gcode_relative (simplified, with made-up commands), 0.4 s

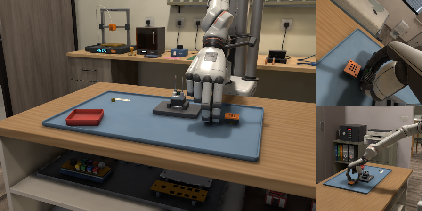R 702 152 29, 2 0 -100, 99 12 2, 35, tips 20 38 176, 33 94 178, 8 94 177, -15 61 79, -31 60 72. Base. Camera 1500 342 312, -87 -40 -30, -42 91 1

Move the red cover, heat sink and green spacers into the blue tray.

G91 G1 X0.0 Y0.0 Z0.0 A0.0 B0.0 C0.0 S33.3
M100 (thumb) -1.1 -15.2 3.1
M100 (index) 0.6 7.5 1.4
M100 (middle) -0.5 7.1 2.7
